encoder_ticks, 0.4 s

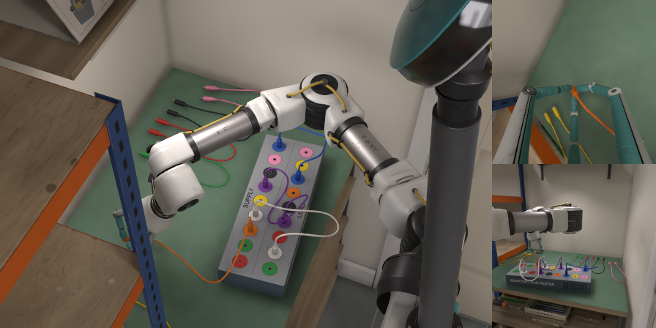R joints 98 44 -90 98 -114 71 53, 693 -136 44, 49 4 -87, -87 -7 -49, 8, tips 0 -12 198, 8 5 197, -8 5 198. Torso joints 243. Base. Camera 89 587 1486, 24 -56 -79, -92 -39 -1
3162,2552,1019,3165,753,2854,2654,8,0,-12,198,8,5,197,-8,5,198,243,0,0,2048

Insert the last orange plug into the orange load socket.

3220,2670,1076,3225,920,2962,2643,8,0,2,192,-13,-6,187,13,-6,187,243,0,0,2048
